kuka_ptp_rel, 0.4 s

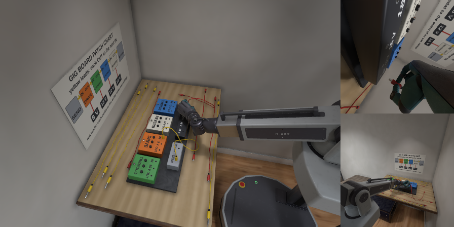R joints 1 66 69 -93 -52 30, 654 -205 117, -5 -96 -27, 100 -5 1, 0, tips 20 39 104, 20 58 104, 7 33 70, -7 28 64, -17 31 57. Torso joints 695. Base. Camera 468 597 902, 24 -65 -72, -94 -34 -1

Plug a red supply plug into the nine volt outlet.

PTP_REL {A1 -0.16, A2 -0.63, A3 4.2, A4 0.38, A5 -0.11, A6 -0.49}
SET_thumb({thumb_x -1.5, thumb_y -7.9, thumb_z 6.2})
SET_index({index_x -1.0, index_y 4.7, index_z 3.1})
